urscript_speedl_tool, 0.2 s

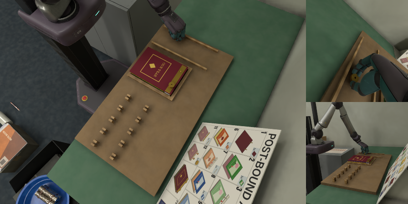R 82 666 575, 0 100 1, 84 0 -54, 17, tips 15 29 124, 24 61 125, 7 61 126, -10 40 63, -21 39 57. Base. Camera 702, -4 94 34, 100 4 0

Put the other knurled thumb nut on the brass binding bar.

speedl(in_tool([0.000, 0.000, 0.000, 0.00, 0.00, 0.00]), a=5)
rq_move(248)
set_thumb([0.000, 0.000, 0.000])
set_index([0.000, 0.000, 0.000])
set_middle([0.000, 0.000, 0.000])
set_ring([0.000, 0.000, -0.008])
set_little([0.000, 0.005, -0.009])
set_base([0.000, 0.000, 0.00])
